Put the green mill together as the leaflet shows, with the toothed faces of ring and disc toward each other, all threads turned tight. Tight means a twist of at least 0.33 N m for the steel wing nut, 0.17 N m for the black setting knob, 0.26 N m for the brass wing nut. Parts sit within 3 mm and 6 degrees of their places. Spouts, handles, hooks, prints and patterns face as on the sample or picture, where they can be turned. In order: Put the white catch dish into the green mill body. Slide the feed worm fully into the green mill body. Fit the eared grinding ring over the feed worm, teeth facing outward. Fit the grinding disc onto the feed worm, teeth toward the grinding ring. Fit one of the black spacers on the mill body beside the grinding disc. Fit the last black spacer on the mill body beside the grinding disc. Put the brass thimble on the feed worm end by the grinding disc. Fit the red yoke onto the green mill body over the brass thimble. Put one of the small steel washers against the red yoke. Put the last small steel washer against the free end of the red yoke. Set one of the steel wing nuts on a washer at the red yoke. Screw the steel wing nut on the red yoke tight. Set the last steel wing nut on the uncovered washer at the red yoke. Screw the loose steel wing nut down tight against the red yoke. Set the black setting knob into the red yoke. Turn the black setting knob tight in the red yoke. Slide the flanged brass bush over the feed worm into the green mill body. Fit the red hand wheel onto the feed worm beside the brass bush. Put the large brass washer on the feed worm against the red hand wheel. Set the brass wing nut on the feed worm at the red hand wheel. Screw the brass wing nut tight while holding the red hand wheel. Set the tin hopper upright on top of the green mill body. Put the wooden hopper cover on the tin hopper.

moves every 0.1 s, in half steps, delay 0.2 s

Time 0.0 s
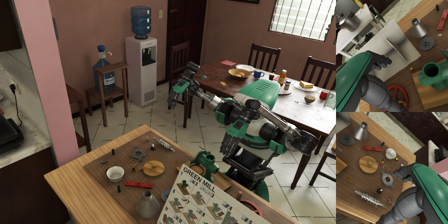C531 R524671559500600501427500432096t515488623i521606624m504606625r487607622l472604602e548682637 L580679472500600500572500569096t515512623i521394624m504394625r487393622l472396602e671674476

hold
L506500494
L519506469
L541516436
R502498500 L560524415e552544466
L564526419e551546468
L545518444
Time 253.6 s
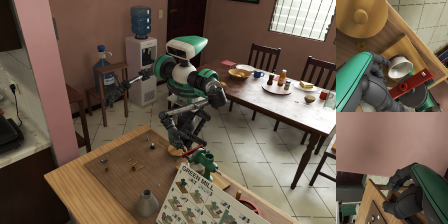C531 R400708623497504400413549505027t515526625i523567625m506568625r490540566l478539559e456707747 L535720521562503422500400496071t515512623i515394624m506457576r490460566l479461559e575655550

L480468499505486522500t500485500i500511502
L480458491505482530500t500488494i500512500e516480505
L483458483505480532500t500489488i500511494
L485462477505478532500t501489484i500510489
L483466473505478532500t501490487i501511483
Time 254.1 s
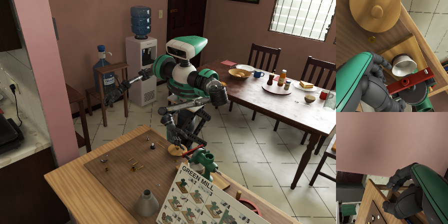C531 R400708623497504400413549505027t515526625i523567625m506568625r490540566l478539559e456707747 L531712519570521431523403494040t515490616i515413622m506457575r490460566l479461559e578652551

L480472467505478532500t501488493i501510488
L478480465503478532500t501490497i501510493
L476488461503478532500t500496500i501509499
L474492457503478532500i501505500
L472494455503478532500t500501500i501503500
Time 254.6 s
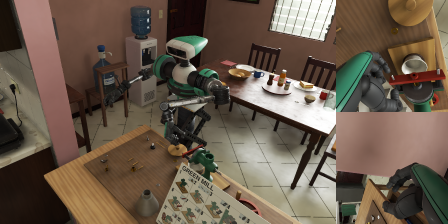C531 R400708623497504400413549505027t515526625i523567625m506568625r490540566l478539559e456707747 L526707511573542446548412497019t517477606i517428608m506457575r490460566l479461559e581652551

L472496455503478530500t500499500i500501500
L474496455503478530500t501498500
L474496457503478532500t500498499i500504499m500500499
L474494457503476532500t500499500i500501500e490500498
L476496457503476530500
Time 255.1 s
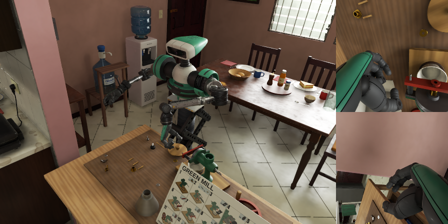C531 R400708623497504400413549505027t515526625i523567625m506568625r490540566l478539559e456707747 L518707499567565464572431508016t517475606i517433608m506457574r490460566l479461559e578654550

L476496457503476530500i500498500
L476498459503476530500i500499500m500500501
L476496459501476530500
L476498459501476530500
L478502461501476530500
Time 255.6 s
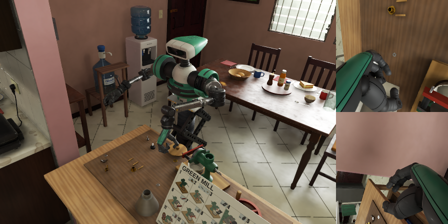C531 R400708623497504400413549505027t515526625i523567625m506568625r490540566l478539559e456707747 L512707490555581479583449522016t517475607i517431608m506457574r490460566l479461559e574655550

L480510463501476530500
L482518465501474530500
L484528467503474530500
L487540471503474528500
L489554476501474528500
